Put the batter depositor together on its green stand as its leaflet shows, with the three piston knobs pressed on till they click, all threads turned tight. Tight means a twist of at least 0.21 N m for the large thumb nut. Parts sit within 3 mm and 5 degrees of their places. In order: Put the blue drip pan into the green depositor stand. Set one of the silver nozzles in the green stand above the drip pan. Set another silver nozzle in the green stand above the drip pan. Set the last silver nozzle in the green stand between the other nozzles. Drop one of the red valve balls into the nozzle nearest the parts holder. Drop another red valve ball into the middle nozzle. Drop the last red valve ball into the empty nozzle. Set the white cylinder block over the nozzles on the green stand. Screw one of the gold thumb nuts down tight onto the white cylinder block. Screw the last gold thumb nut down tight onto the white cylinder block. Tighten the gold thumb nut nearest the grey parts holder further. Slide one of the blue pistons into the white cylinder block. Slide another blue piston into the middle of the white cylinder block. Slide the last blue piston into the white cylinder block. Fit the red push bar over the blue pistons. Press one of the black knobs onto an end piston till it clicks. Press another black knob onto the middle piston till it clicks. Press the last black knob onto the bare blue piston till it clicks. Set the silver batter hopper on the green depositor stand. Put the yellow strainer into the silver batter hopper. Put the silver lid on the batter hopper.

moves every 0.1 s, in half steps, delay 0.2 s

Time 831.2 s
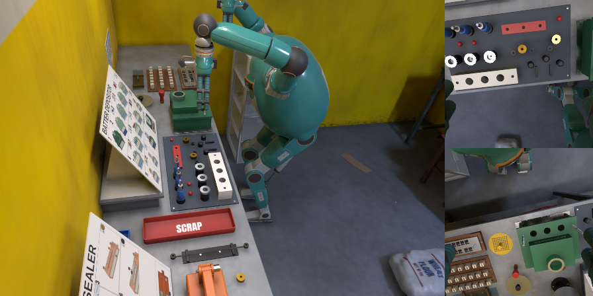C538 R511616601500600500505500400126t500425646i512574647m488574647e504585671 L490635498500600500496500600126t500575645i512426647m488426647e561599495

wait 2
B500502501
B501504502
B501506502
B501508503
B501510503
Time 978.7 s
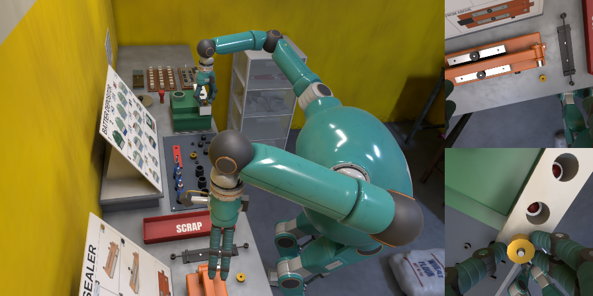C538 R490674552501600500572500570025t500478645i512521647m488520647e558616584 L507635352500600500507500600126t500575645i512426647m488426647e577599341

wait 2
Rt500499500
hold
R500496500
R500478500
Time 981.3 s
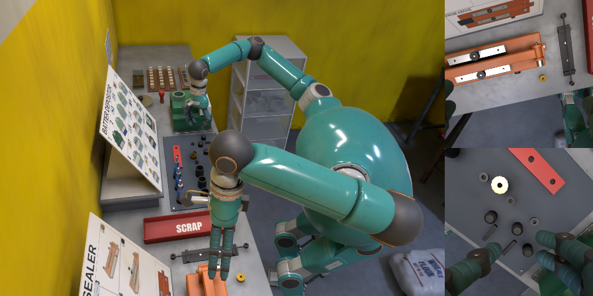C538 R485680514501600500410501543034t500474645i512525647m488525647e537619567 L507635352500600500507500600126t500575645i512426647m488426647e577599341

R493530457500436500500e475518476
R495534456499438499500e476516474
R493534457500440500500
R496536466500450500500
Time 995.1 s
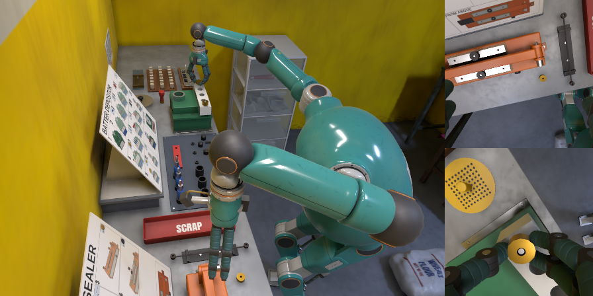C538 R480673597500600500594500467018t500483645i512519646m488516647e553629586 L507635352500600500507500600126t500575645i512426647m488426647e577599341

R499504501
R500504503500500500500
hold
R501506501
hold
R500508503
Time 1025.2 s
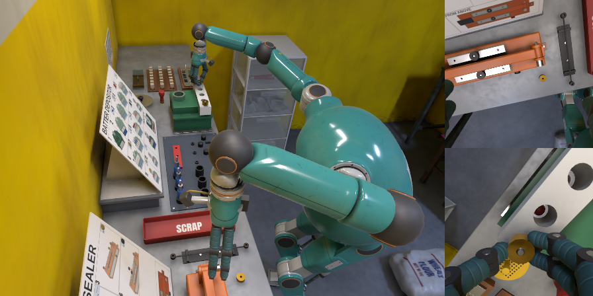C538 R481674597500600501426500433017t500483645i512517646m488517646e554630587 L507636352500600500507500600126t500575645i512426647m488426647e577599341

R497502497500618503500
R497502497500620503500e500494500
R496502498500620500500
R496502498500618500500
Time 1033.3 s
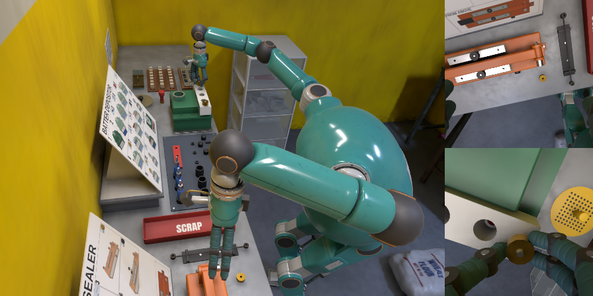C538 R481675597501600501458500591019t500481645i512517646m488516646e554629586 L507635352500600500507500600126t500575645i512426647m488426647e577599341

R493498498501618501500e496494496
R493498498501618501500
R494498500501618501500
R496500501501618501500
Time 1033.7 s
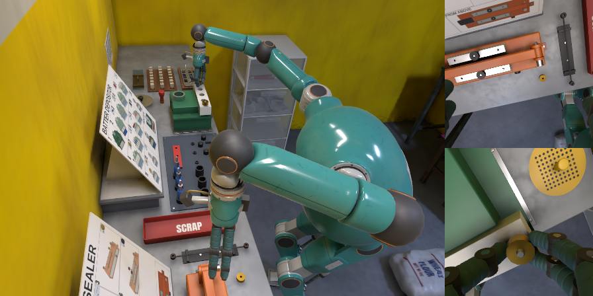C538 R481675596501600500544500590019t500482645i512518647m488517646e553629586 L507635352500600500507500600126t500575645i512426647m488426647e577599341

R494500503501618501500e497496497
R496498501501610501500
R497498503501568501500
R497498503500524500500
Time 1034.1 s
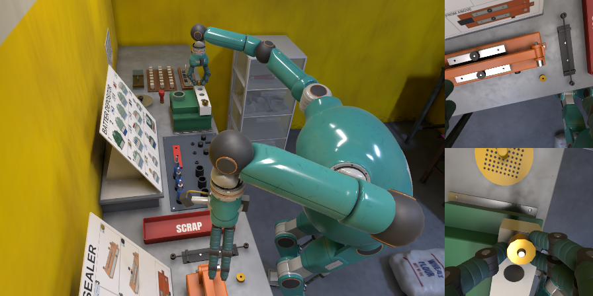C538 R480675596500600500597500526019t500482645i512518647m488517646e553629586 L507635352500600500507500600126t500575645i512426647m488426647e577599341

hold
hold
R499498501t500509497i500492498m500493498
R500498500501496501500t500503499i500497499m500498499
R500498500501486501500t500499500i500501500m500501500
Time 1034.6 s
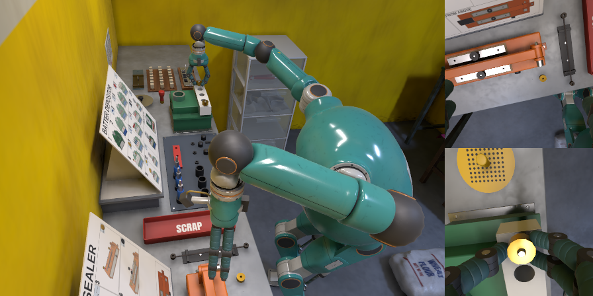C538 R480675596501600499599499515019t500482645i512518647m488517646e553629586 L507635352500600500507500600126t500575645i512426647m488426647e577599341

R500500500500472500500t500498500i500502500m500502500
R500500500499440499500t500497500i500503500m500503500
R500500500499406499500t500496500i500504500m500504500
R500500500499392499500t500495500i500504499m500505500e501498499
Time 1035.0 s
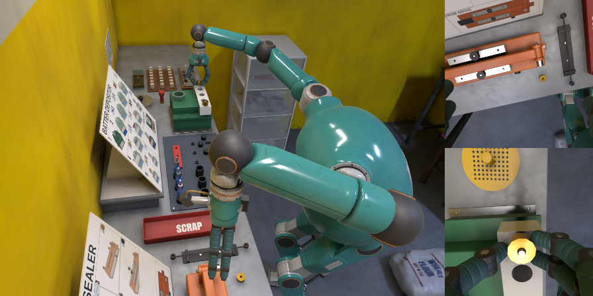C538 R480675596500600500595500531023t500480645i512521647m488519647e553629586 L507635352500600500507500600126t500575645i512426647m488426647e577599341

R501500499500390500500t500496500i500502499
R501498499499388501500
R503500500499388499500
R501500501499390499500
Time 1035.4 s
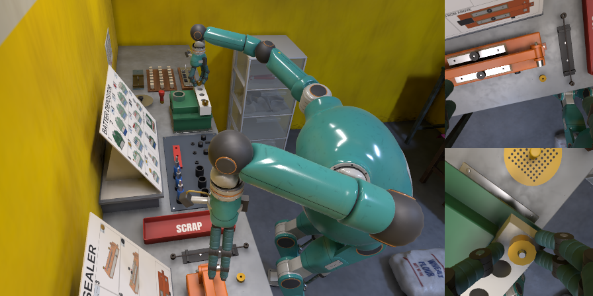C538 R480674596500600500544500590032t500475645i512524646m488524647e554629586 L507636352500600500507500600126t500575645i512426647m488426647e577599341

R500500500499390499500e501496499
R501500501499388499500
R501498501500388500500
R501500501500390500500
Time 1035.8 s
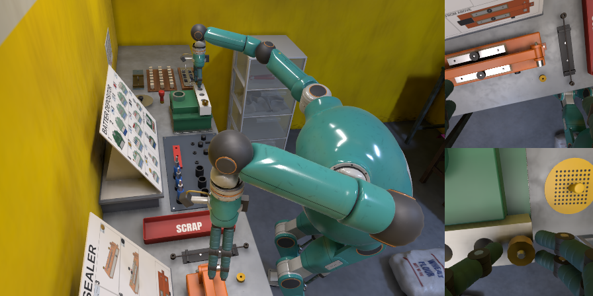C538 R481674596500600500454500589033t500475646i512524646m488524647e554629586 L507636352500600500507500600126t500575645i512426647m488426647e577599341

R501500501499390499500
R500500500499388499500e500500500
R500502500499388499500
R501500501499390499500
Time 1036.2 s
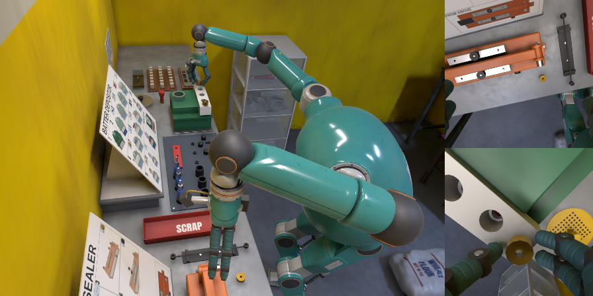C538 R481674597500600500407500536033t500475646i512524646m488524647e554630587 L507635352500600500507500600126t500575645i512426647m488426647e577599341

R500500503499390499500
R499500501500388500500e497498500
R499500501500388500500
R499498501499390499500
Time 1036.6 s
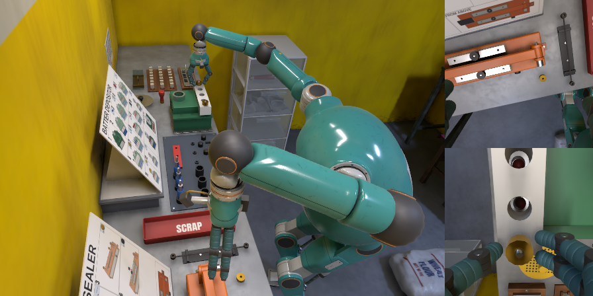C538 R481674597500600500411500455033t500475646i512524646m488524647e554630587 L507636352500600500507500600126t500575645i512426647m488426647e577599341

R499500501499390499500
R499502501499388499500e500496497
R500500500500388500500
R499498499500388500500
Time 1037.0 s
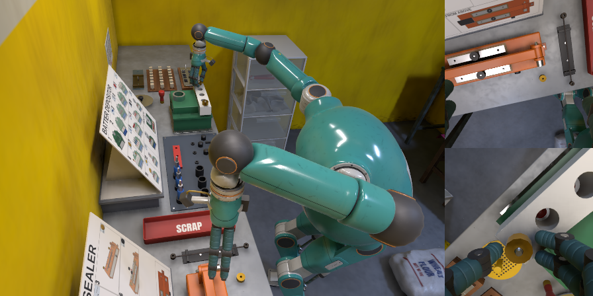C538 R480675597500600500473500404033t500475646i512524646m488524647e553630586 L507635352500600500507500600126t500575645i512426647m488426647e577599341

R499500499499388499500
R497500500499390499500
R499500501500398500500
R500500500500436500500
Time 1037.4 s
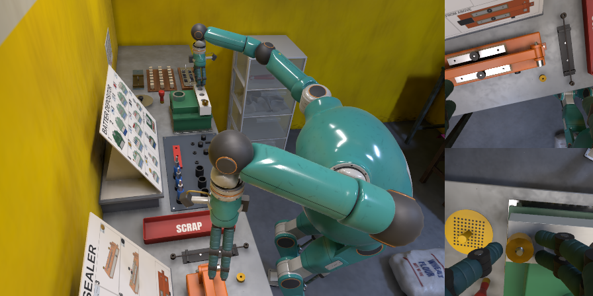C538 R480674597500600500554500416033t500475646i512524646m488524647e553631586 L507635352500600500507500600126t500575645i512426647m488426647e577599341

R500500500500476500500
hold
hold
Rt500504500i500496500m500495500
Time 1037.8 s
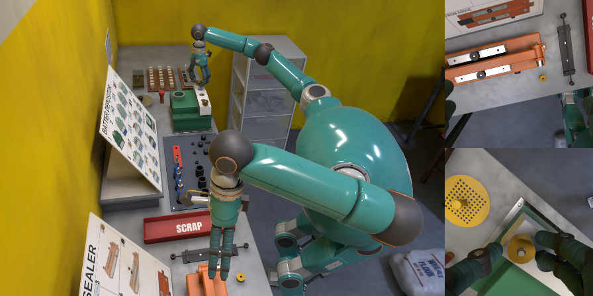C538 R480674597500600500582500443033t500475646i512524646m488524647e553631586 L507635352500600500507500600126t500575645i512426647m488426647e577599341

R500500500500502500500t500505500
R500500500500504500500t500505500i500496500m500495500
Rt500505500i500496500m500495500
R500500500500504500500t500505500i500496500m500495500
R500500500500508500500t500505500i500501500m500499500
